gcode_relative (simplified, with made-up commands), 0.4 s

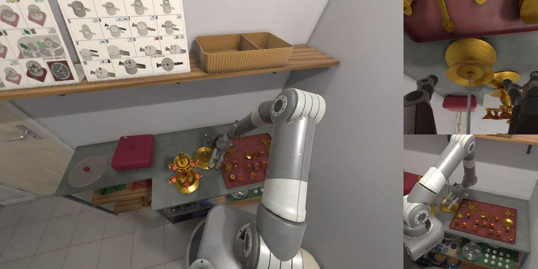R 514 276 105, -19 51 -84, -94 -34 0, 148, tips 0 -87 176, 30 124 158, 0 85 178, -30 124 158. Base. Head 18 50. Camera 13 180 909, 61 19 -77, 30 -95 0

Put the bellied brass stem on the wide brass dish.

G91 G1 X0.0 Y0.0 Z0.0 A0.0 B0.0 C0.0 S152.2
M100 (thumb) 0.0 -5.9 -0.2
M100 (middle) 0.0 5.4 -0.2
